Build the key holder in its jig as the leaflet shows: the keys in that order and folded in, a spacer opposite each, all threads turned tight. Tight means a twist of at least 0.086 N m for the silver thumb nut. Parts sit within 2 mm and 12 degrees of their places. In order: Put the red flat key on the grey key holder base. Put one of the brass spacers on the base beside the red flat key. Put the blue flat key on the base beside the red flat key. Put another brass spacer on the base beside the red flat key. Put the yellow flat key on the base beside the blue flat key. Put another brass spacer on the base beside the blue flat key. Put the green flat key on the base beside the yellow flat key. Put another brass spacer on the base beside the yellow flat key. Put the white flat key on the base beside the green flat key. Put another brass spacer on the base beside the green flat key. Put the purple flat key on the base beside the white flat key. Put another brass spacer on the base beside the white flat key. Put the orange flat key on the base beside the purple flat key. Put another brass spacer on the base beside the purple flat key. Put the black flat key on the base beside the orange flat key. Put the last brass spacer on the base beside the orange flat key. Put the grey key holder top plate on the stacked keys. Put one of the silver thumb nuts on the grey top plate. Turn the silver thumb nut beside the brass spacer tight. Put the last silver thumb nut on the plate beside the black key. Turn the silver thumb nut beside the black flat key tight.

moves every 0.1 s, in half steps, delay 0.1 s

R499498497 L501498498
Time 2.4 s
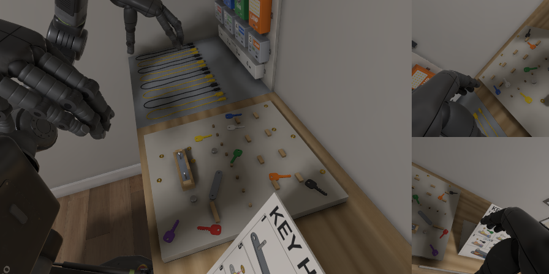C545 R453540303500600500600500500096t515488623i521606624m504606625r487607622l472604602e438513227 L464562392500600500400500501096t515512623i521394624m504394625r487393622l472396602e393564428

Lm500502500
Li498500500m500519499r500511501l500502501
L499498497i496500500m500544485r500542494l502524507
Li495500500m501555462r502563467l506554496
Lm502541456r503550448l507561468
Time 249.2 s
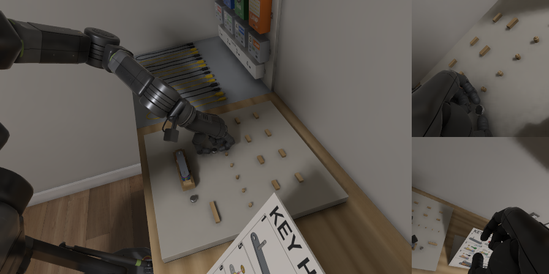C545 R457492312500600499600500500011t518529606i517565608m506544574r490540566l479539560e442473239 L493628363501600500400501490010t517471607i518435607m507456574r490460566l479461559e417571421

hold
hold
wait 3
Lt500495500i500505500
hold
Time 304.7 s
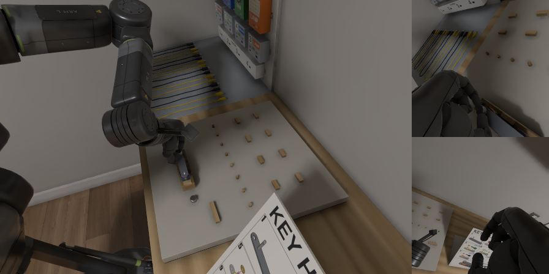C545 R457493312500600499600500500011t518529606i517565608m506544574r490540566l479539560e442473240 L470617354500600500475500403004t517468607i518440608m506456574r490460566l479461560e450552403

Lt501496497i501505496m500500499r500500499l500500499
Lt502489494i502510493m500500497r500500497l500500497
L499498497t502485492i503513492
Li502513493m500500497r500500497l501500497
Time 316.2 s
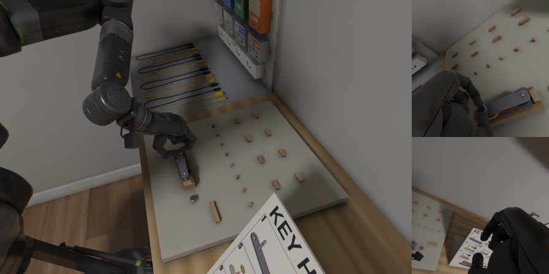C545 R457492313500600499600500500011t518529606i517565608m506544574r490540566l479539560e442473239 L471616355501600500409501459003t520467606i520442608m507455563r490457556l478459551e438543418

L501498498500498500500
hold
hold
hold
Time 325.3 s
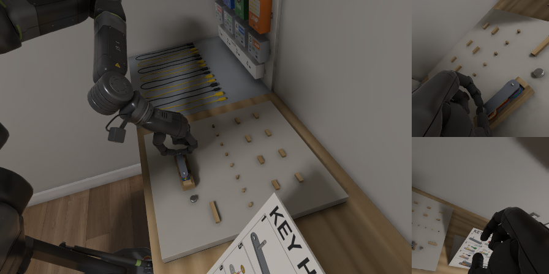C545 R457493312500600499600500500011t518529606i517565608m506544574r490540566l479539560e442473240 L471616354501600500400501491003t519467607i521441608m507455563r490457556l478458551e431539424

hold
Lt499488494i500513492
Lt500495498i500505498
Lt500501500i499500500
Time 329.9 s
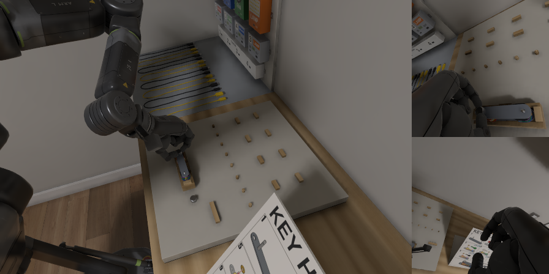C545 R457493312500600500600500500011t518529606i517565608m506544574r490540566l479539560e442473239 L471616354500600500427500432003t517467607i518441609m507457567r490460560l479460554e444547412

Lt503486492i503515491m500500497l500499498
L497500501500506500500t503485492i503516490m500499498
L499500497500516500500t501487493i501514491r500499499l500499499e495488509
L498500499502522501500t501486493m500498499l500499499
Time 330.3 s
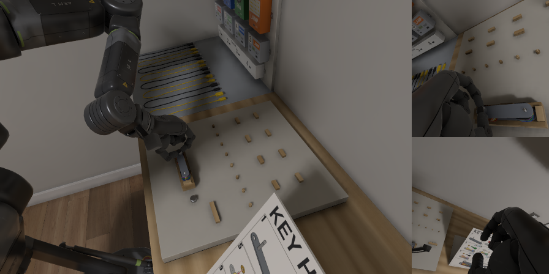C545 R457493313500600499600500500011t518529606i517565608m506544574r490540566l479539560e442473240 L470616355500600500426500433002t519467606i520442609m507456564r490459557l479459552e443547412

L497502501502524501500t502485492i503515490r499499499
L497502501500524500500r499499499
L497502501500524500500r500498499
L498502499500524500500
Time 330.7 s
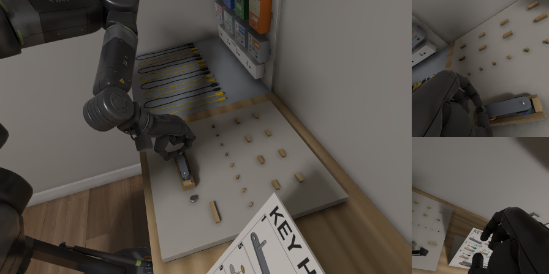C545 R457493312500600500600500500011t518529606i517565608m506544574r490540566l479539560e443473240 L471616355500600500417500445003t520467606i519442609m507455563r490458556l478458551e441544415

L499502497500524500500
L499502497500520500500
L499502497500514500500
L499502497500510500500
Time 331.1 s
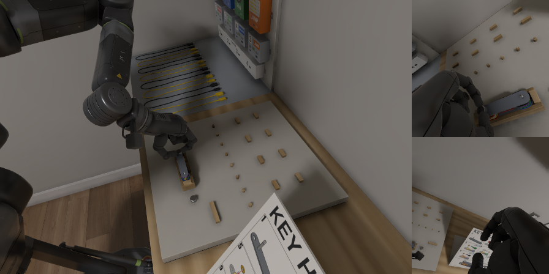C545 R457493313500600499600500500011t518529606i517565608m506544574r490540566l479539560e443473240 L471616355500600500409500458003t521467606i520442609m507455563r490457556l478458551e438543419

L499502497500510500500
L499502497500510500500
L499502497500510500500
L499498497500498500500
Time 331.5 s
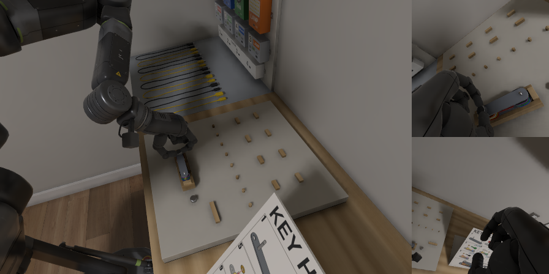C545 R457492312500600499600500500011t518529606i517565608m506544574r490540566l479539560e443473239 L471616355500600500407500463003t521467606i520442609m507455563r490457556l478458551e437542419

hold
hold
hold
hold
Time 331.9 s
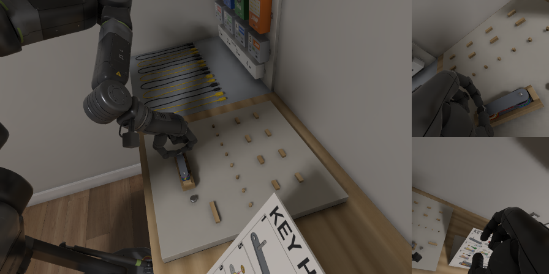C545 R457493312500600499600500500011t518529606i517565608m506544574r490540566l479539560e443473239 L471616355500600500408500462003t521467606i520442609m507455563r490457556l478458551e437543419

Lt498486492i501516489
hold
hold
hold
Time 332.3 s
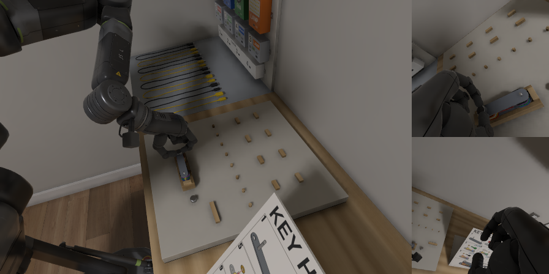C545 R457493312500600499600500500011t518529606i517565608m506544574r490540566l479539560e443473239 L471616355500600500408500462003t521467606i520442609m507455563r490457556l478458551e437543419

hold
L499500497500510500500
L501500498500518500500
L499500497500522500500
L498500499500522500500
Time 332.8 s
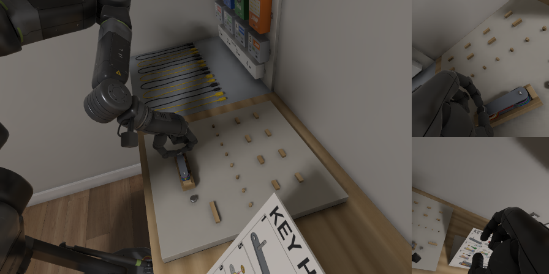C545 R457492312500600499600500500011t518529606i517565608m506544574r490540566l479539560e443473239 L471616355500600500405500468003t521467606i520442609m507455563r490457556l478458551e435542421

L499500497500522500500
L499500497502522501500
L499500497502518501500
L499500497500512500500
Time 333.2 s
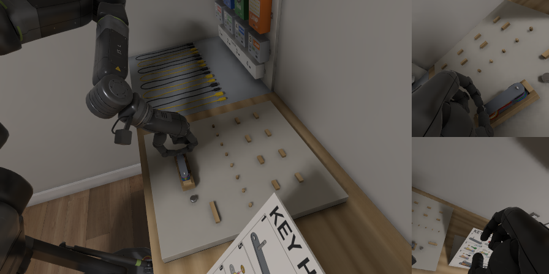C545 R457493312500600499600500500011t518529606i517565608m506544574r490540566l479539560e443473239 L471616355500600500402500479003t521467606i520442609m507455563r490457556l478458551e433541423

L499500497500508500500
L499500497500508500500
L499500497500508500500
L498500499500508500500
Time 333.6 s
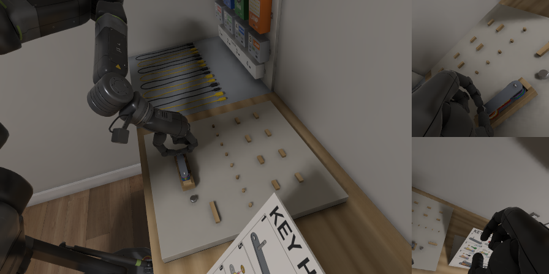C545 R457493312500600499600500500011t518529606i517565608m506544574r490540566l479539560e443473239 L471616355500600500401500486003t521467606i520442609m507455563r490457556l478458551e432540424

hold
hold
hold
Lt498493497i500509495
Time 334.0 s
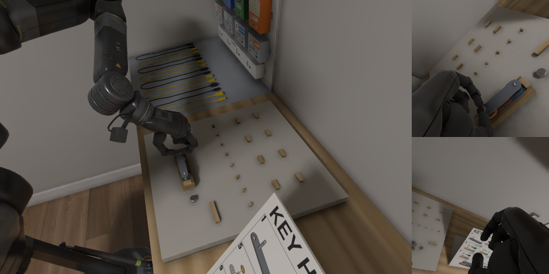C545 R457492312500600500600500500011t518529606i517565608m506544574r490540566l479539560e443473239 L471616355500600500401500489003t521467606i520442609m507455563r490457556l478458551e431540424

L499496497t501500500i500501500
L499484497t500501500i500499500e499488504
L501470498500504500500t500502500i500498500e494482506
L502462494500514500500t500503500i501497500e488474511
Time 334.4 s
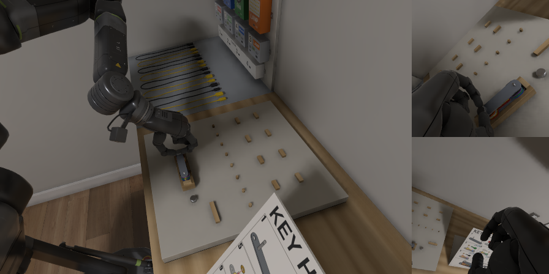C545 R457493312500600499600500500011t518529606i517565608m506544574r490540566l479539560e443473239 L471616355500600500401500489004t521467607i520442609m507455563r490457556l478458551e431539424

L503462486500528500500t499504500i500494500m500501504r500501502l500501501e483474513
L505474474500554500500t498502500i499495499m500501506r500502506l501502505e478474516
L509488463500578500500t497500500i498497499m500500506r500502504l500501504e478476514
L511498455500596500500m500500506r500503504l501502504e489472509
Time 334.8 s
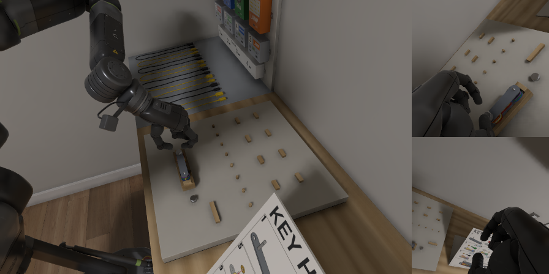C545 R457492312500600499600500500011t518529606i517565608m506544574r490540566l479539560e443473239 L471609353499600500400499507010t520471606i520436608m507456566r490458558l478459553e428534427

Re501500503 L514498454498602499500i499500500m500501505r500502504l501502503e505460498
L513498458498594499500t499500500m500501504
L511496462498584499500l500500502
L508498465499574502500r500500502
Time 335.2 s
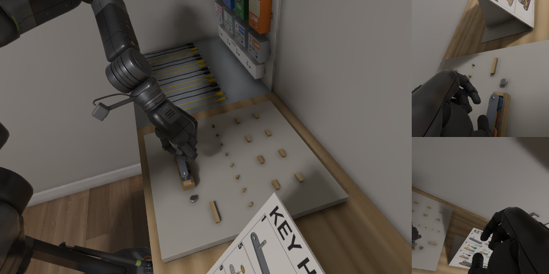C545 R457492313500600499600500500011t518529606i517565608m506544574r490540566l479539560e443473239 L474609344500600501429499570009t518470606i518435608m507456573r490461564l479462558e431525425

L508496471500562500500
L510496478501550498500r500499501l500499501e540456459
L507498479501544498500r500499501e520512486
L503500480500544500500m500500501e507552505
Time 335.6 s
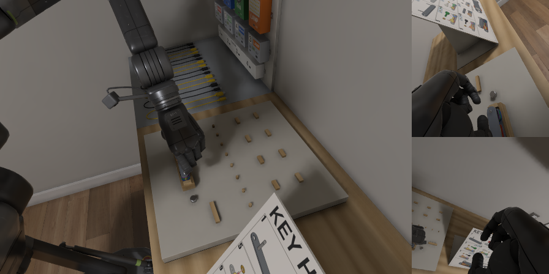C545 R457493312500600500600500500011t518529606i517565608m506544574r490540566l479539560e443473239 L476609339500600501461499592009t518470606i518435608m507456574r491460565l479461559e439517417

L502498477499552502500e506572506
L504500470499570502500
L507502460497586501500
L509526455498594499500
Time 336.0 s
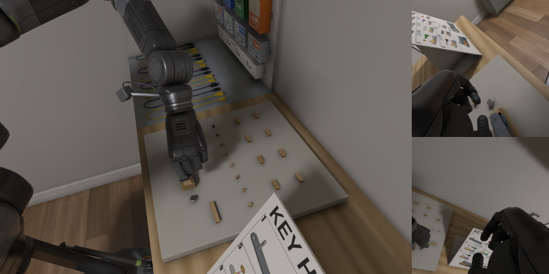C545 R457493313500600499600500500011t518529606i517565608m506544574r490540566l479539560e443473240 L477609334500600501500499600009t518470606i518435608m507456574r491460566l479461559e443530415

L509550455498590499500e566560419
L506562464500572500500e557550420
L503552478500550500500
L501532492501526498500
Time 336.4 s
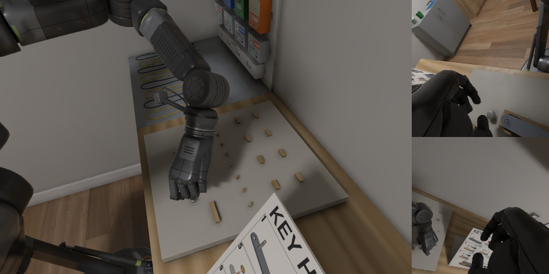C545 R457492312500600500600500500011t518529606i517565608m506544574r490540566l479539560e443473239 L479617327499600500548500588009t518470606i518435608m507456574r491460566l479461559e453538403

L497512497
L498500499
hold
hold
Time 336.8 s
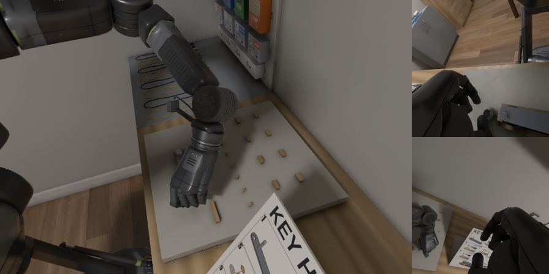C545 R457492313500600499600500500011t518529606i517565608m506544574r490540566l479539560e443473240 L479622326500600500558500582009t518470606i518435608m507456574r491460566l479461559e455541399

L499500497
L499506497
L498510499
L498510499
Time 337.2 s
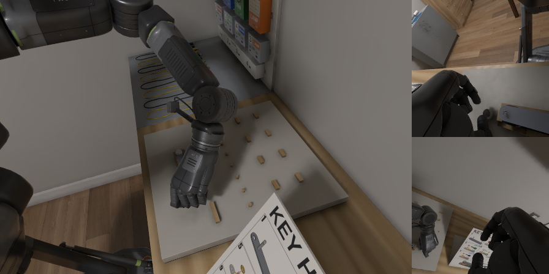C545 R457493312500600499600500500011t518529606i517565608m506544574r490540566l479539560e443473240 L479622326500600500557500582009t518470606i518435608m507456574r491460566l479461559e455541399

L498510499
L499510497
L499510497
L499510497
